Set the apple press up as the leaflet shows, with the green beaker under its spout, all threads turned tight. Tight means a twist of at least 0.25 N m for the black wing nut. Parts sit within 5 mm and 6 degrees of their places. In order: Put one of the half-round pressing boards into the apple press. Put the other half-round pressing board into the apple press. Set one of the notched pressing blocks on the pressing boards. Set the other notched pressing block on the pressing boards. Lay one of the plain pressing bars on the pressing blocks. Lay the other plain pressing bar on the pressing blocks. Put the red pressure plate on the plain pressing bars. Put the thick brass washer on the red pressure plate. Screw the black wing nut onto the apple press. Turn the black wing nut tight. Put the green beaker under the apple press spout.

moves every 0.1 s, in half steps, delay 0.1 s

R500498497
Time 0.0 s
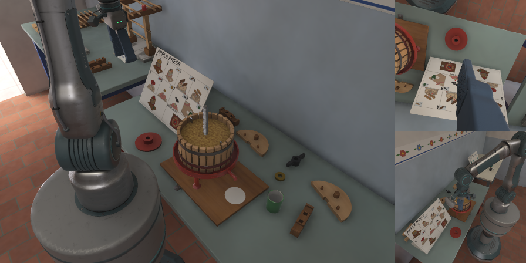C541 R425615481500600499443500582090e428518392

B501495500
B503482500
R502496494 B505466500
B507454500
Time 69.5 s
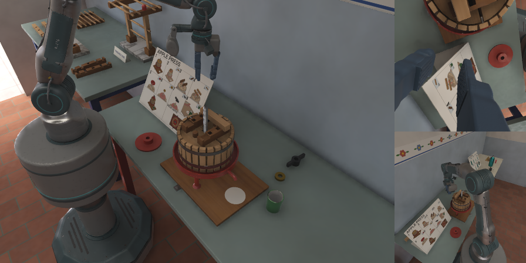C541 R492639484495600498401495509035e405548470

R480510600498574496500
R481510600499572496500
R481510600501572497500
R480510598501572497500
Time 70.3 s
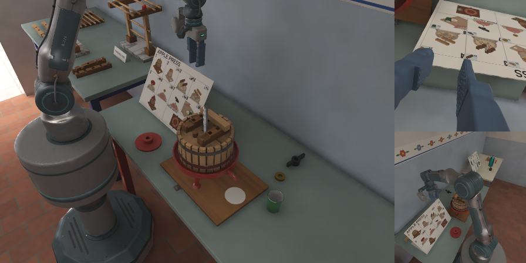C541 R486643521497600498451500587038e406550482

R481510598502572496500
R480510599501574496500
R481508598500574498500
R480510599500572498500
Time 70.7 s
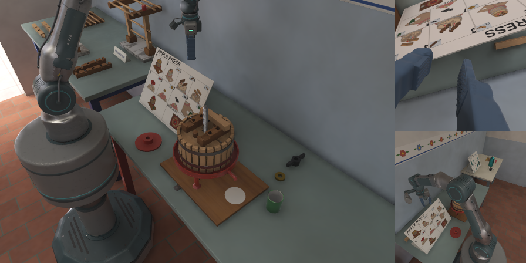C541 R482646544498600498506502600038e408554494

R481512597502572498500
R481510597502572498500
R482512596503572497500
R482516594503572497500
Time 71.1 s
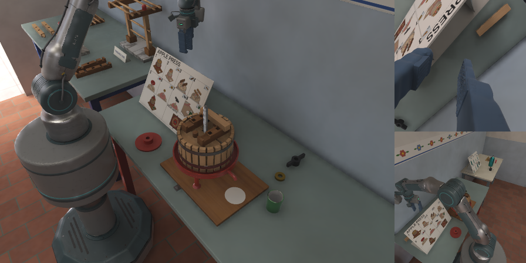C541 R478649564499600499553502585038e410560504

R481530587503566498500
R484544575502556499500
R491562550501536499500
R494574526501518498500
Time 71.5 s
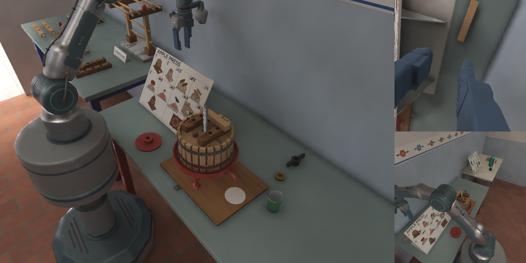C541 R476656578500600499580501560038e411565512

R497588510
R495600507
R494604508
R493602510
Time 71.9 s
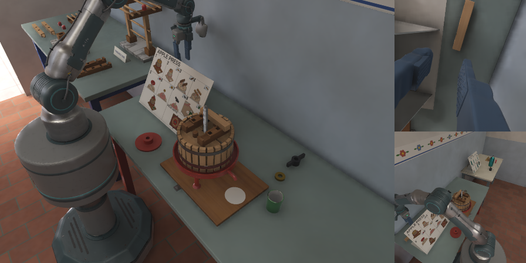C541 R475675581500600499583500556038e414571518

R496598509
R498594506
R499586504
R501578503
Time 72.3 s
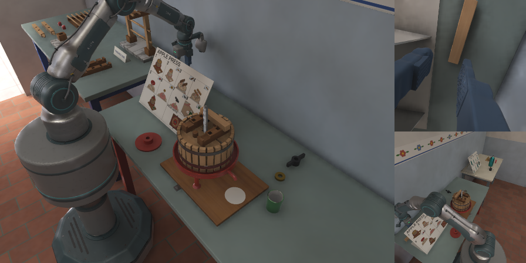C541 R474695584500600499583500556038e419580523

R502564501
R503550499
R503526499
hold
